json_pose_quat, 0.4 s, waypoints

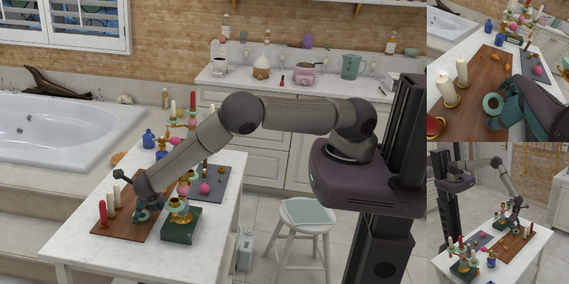R 662 29 852, 33 -6 -94, -17 -99 0, 50, tips 15 2 124, 15 91 125, 6 43 74, -10 40 66, -21 39 60. Base. Camera 311 981 1602, 12 -89 -44, -99 -15 4
{"arm": {"position": [0.662, 0.029, 0.852], "rotation": [0.015, 0.982, -0.085, 0.171], "gripper": 0.050, "thumb": [0.015, 0.002, 0.124], "index": [0.015, 0.091, 0.125], "middle": [0.006, 0.043, 0.074], "ring": [-0.010, 0.040, 0.066], "little": [-0.021, 0.039, 0.060]}, "base": [0.000, 0.000, 0.000]}

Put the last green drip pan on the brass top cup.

{"arm": {"position": [0.664, 0.029, 0.845], "rotation": [0.014, 0.981, -0.084, 0.172], "gripper": 0.049, "index": [0.015, 0.092, 0.125], "ring": [-0.010, 0.040, 0.065], "little": [-0.021, 0.039, 0.058]}, "base": [-0.001, 0.001, 0.000]}
